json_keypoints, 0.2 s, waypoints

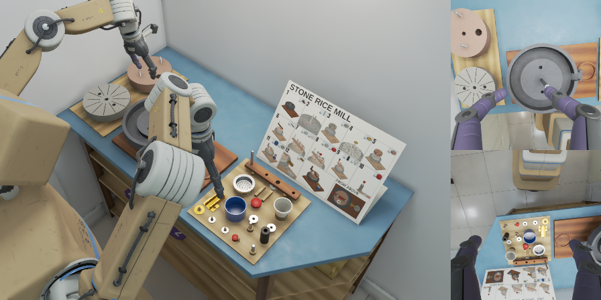R 397 -101 368, 0 0 -100, 0 100 0, 126, tips 0 -74 146, 0 74 147. L 547 392 298, 17 2 -99, 9 -100 -1, 54, tips 0 35 146, 0 -35 147. Base. Camera 29 -638 1229, 41 50 -77, 77 -64 0
{"right": {"points": [397.4, -101.9, 488.5, 397.3, -174.5, 368.2, 397.3, -28.4, 368.8], "thumb": [0.0, -74.4, 146.1], "index": [0.0, 73.6, 146.8]}, "left": {"points": [526.8, 388.8, 416.5, 550.7, 354.9, 298.1, 543.8, 428.2, 298.6], "thumb": [0.0, 35.3, 146.2], "index": [0.0, -34.9, 146.6]}, "base": [0.0, 0.0, 0.000]}

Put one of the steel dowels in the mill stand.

{"right": {"points": [398.2, -96.2, 488.4, 397.9, -169.5, 368.5, 397.9, -23.4, 368.3]}, "left": {"points": [527.5, 394.3, 414.2, 551.3, 359.5, 295.9, 544.3, 433.2, 296.1], "thumb": [0.0, 35.6, 146.2], "index": [0.0, -35.5, 146.5]}, "base": [9.8, 44.4, 0.007]}
